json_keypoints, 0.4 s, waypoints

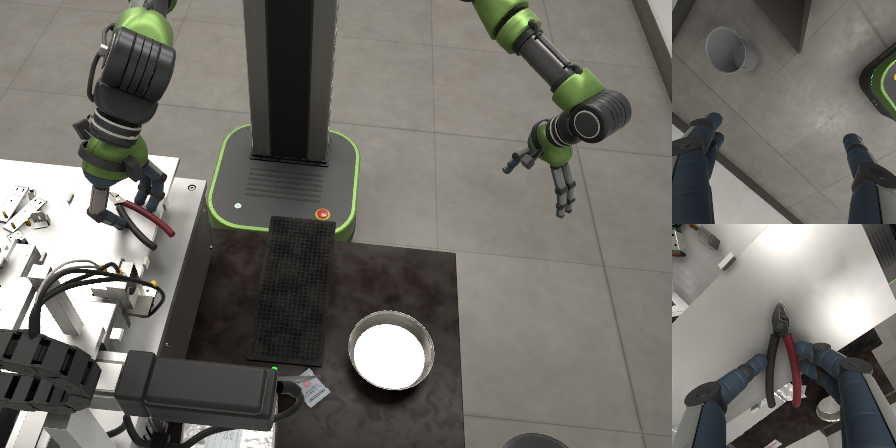R 787 -122 1027, -1 1 -100, -84 55 2, 32, tips 0 -27 146, 12 20 147, -12 23 147. L 487 577 840, 8 7 -99, -75 -65 -11, 126, tips 0 75 145, 12 -74 147, -12 -74 147. Camera 1324 181 1740, -61 0 -79, -8 99 6
{"right": {"points": [789.1, -122.4, 1147.5, 809.1, -135.8, 1027.1, 765.8, -107.5, 1027.9], "thumb": [0.0, -27.1, 145.7], "index": [11.5, 20.1, 147.2], "middle": [-11.5, 23.4, 146.5]}, "left": {"points": [476.8, 568.4, 959.7, 431.8, 528.7, 832.6, 541.2, 624.4, 848.1], "thumb": [0.0, 75.2, 145.4], "index": [11.5, -74.1, 146.5], "middle": [-11.5, -74.1, 146.5]}}

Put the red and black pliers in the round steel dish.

{"right": {"points": [800.6, -113.1, 1146.3, 815.2, -116.6, 1025.9, 781.5, -107.4, 1026.6], "thumb": [0.0, -19.1, 144.4], "index": [11.5, 16.1, 145.2], "middle": [-11.5, 16.8, 145.8]}, "left": {"points": [477.0, 568.5, 959.5, 432.1, 528.8, 832.5, 541.4, 624.4, 847.9]}}
